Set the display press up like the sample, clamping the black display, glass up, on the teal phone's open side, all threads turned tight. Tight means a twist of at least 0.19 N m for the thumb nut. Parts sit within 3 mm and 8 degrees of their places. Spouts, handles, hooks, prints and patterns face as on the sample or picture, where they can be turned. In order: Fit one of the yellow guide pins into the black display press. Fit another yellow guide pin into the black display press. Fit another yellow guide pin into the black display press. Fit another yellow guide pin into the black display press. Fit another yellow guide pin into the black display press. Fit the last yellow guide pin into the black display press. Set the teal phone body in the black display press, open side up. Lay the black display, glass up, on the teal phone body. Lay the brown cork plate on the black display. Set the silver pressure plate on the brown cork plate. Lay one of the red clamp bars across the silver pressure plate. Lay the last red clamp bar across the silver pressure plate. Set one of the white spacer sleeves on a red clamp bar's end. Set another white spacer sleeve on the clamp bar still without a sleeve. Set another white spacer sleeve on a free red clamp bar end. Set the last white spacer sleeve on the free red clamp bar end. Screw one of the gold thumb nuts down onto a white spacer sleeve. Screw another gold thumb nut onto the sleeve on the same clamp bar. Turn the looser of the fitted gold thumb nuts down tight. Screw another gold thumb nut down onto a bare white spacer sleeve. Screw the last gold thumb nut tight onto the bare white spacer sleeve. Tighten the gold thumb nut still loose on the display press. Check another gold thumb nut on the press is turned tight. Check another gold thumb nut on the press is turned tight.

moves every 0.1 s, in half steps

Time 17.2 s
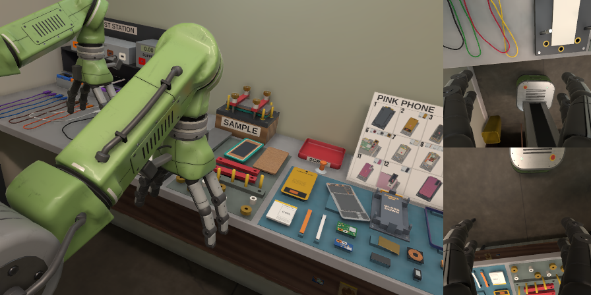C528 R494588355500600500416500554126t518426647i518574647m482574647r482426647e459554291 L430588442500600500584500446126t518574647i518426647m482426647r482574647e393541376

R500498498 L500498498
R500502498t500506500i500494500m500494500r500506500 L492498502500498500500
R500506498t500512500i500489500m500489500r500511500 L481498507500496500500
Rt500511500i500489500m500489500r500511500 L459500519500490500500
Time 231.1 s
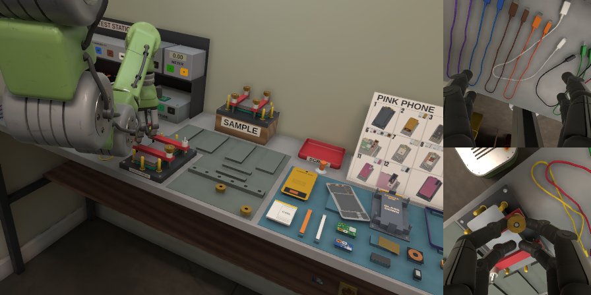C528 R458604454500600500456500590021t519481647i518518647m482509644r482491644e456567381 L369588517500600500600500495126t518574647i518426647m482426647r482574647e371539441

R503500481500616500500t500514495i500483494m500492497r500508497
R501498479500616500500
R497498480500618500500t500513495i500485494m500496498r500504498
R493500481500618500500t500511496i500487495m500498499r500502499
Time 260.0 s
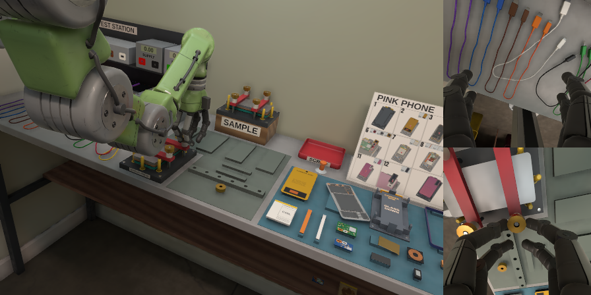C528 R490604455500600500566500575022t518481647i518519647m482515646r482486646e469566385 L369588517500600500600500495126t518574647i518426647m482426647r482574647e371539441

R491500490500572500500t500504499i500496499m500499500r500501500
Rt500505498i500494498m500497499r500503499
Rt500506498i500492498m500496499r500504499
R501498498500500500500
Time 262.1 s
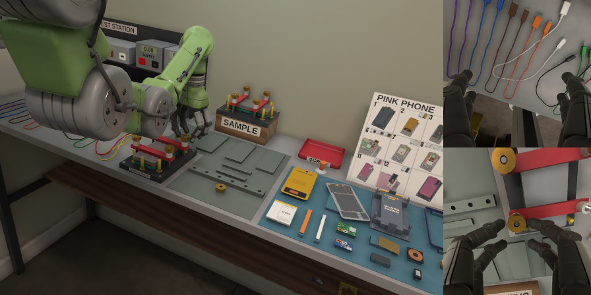C528 R489604462500600500412500548033t518475647i518524647m482524646r482476647e469558390 L369588517500600500600500495126t518574647i518426647m482426647r482574647e371539441

R484498500502382500500
R481500497500380500500
R482498494500380500500
R483498490500382500500
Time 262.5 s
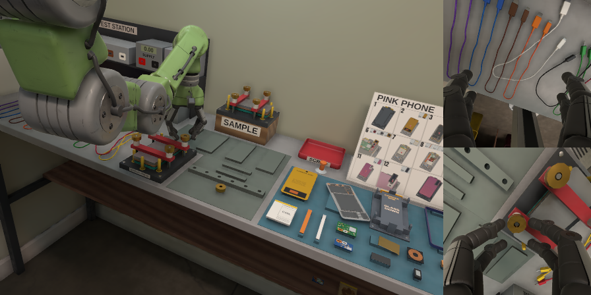C528 R485604462500600500406500465033t518475647i518524647m482524646r482476647e467557389 L369588517500600500600500495126t518574647i518426647m482426647r482574647e371539441

R486498487500380500500
R489500482500380500500
R491500480500380500500
R495498479500382500500
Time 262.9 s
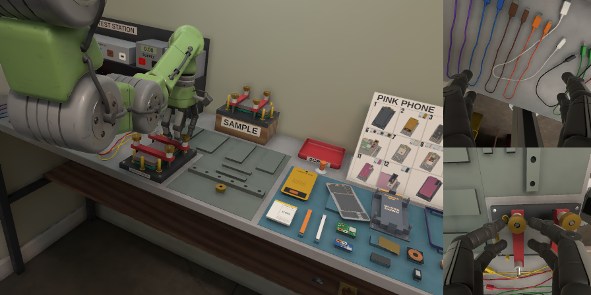C528 R483604460500600500466500406033t518475647i518524647m482524646r482476647e466555385 L369588517500600500600500495126t518574647i518426647m482426647r482574647e371539441

R499498480500382500500
R503498479500382500500
R507500480500380500500
R510500481500380500500
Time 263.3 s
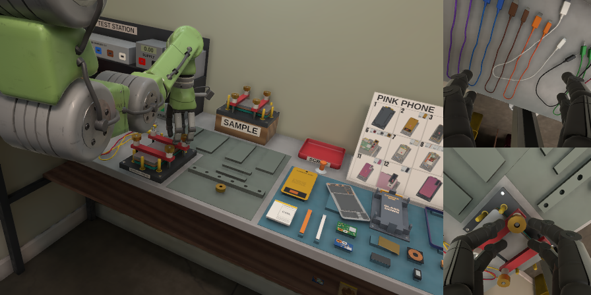C528 R483604456500600500549500413033t518475647i518524647m482524646r482476647e465553381 L369588517500600500600500495126t518574647i518426647m482426647r482574647e371539441

R513498484500382500500
R515498488500382500500
R518498491500380500500
R519498495500380500500
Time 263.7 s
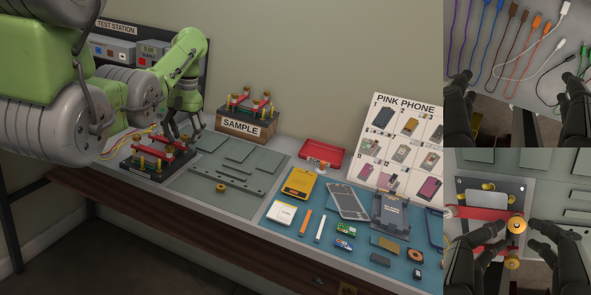C528 R486604454500600500598500480033t518475647i518524647m482524646r482476647e466549379 L369588517500600500600500495126t518574647i518426647m482426647r482574647e371539441

R518498498500388500500
R512500497502428500500
Re502470501
R501498498500496500500
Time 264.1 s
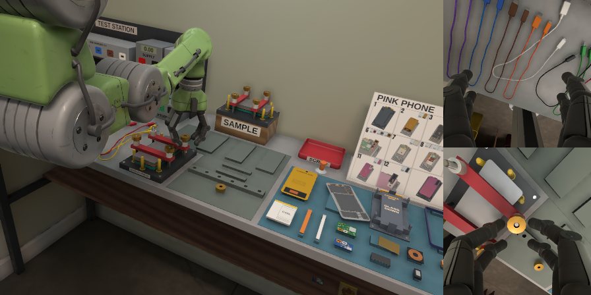C528 R488604454500600501594500533033t518475647i518524647m482524646r482476647e467546379 L369588517500600500600500495126t518574647i518426647m482426647r482574647e371539441

hold
hold
R499500496500504500500t501504500i500497500m500498500r500503500
R499500496500508500500t501506500i500494500m500495500r500505500
